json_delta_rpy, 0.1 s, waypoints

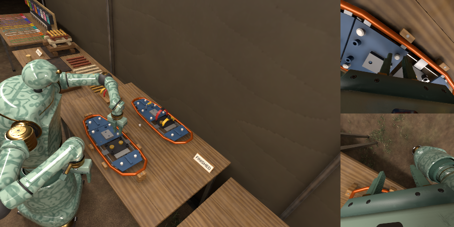R 358 -372 952, 0 -1 -100, -99 13 0, 66. L 504 6 880, 0 0 -100, 84 -54 0, 27. Base. Camera 572 -970 1829, 19 76 -62, 98 -14 12

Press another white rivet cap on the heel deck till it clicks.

{"right": {"position": {"x": -0.4, "y": 1.2, "z": -0.6}, "rotation": {"roll": 0.2, "pitch": 0.0, "yaw": 0.5}}, "left": {"position": {"x": -0.3, "y": 0.4, "z": -9.6}, "rotation": {"roll": -0.2, "pitch": 0.2, "yaw": 0.0}}, "base": {"forward": 0.0, "left": 0.2, "turn_left": 0.0}}
